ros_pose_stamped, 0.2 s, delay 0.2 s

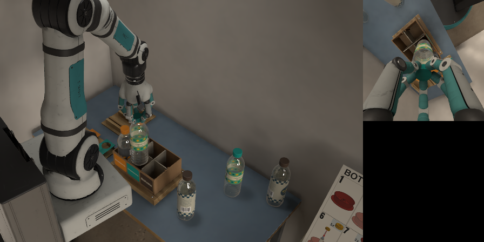R 375 185 315, 1 0 -100, -18 98 0, 26, tips 0 -21 146, 19 -7 146, 12 17 147, -13 17 147, -20 -7 147. Base. Camera -215 -757 1294, 47 57 -67, 78 -62 2
pose: {position: {x: 0.3753, y: 0.1853, z: 0.3151}, orientation: {x: -0.092, y: 0.996, z: 0.001, w: 0.003}}
gripper: {position: 0.0263}
thumb: {thumb_x: 0.0000, thumb_y: -0.0206, thumb_z: 0.1464}
index: {index_x: 0.0194, index_y: -0.0065, index_z: 0.1463}
middle: {middle_x: 0.0124, middle_y: 0.0172, middle_z: 0.1467}
ring: {ring_x: -0.0129, ring_y: 0.0175, ring_z: 0.1469}
little: {little_x: -0.0205, little_y: -0.0068, little_z: 0.1465}
base: {forward: 0.0000, left: 0.0000, turn_left: 0.000}

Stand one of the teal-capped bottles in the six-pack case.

pose: {position: {x: 0.3751, y: 0.1845, z: 0.2777}, orientation: {x: -0.092, y: 0.996, z: 0.001, w: 0.004}}
gripper: {position: 0.0112}
thumb: {thumb_x: 0.0000, thumb_y: -0.0125, thumb_z: 0.1424}
index: {index_x: 0.0092, index_y: -0.0028, index_z: 0.1413}
middle: {middle_x: 0.0054, middle_y: 0.0072, middle_z: 0.1407}
ring: {ring_x: -0.0053, ring_y: 0.0075, ring_z: 0.1416}
little: {little_x: -0.0112, little_y: -0.0033, little_z: 0.1422}
